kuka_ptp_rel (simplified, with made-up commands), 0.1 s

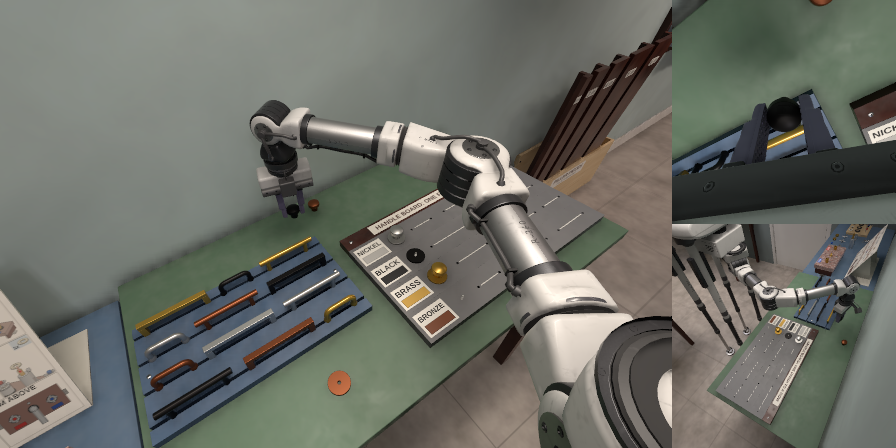R joints 34 92 -86 73 -90 94 56, 862 30 101, 1 0 -100, -28 -96 0, 30. Torso joints 618. Base. Camera 310 203 613, 63 -32 -71, -53 -85 -8

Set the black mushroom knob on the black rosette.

PTP_REL {A1 1.69, A2 -0.10, A3 -0.01, A4 2.14, A5 0.27, A6 0.16, A7 -6.65}
GRIP(0.0)
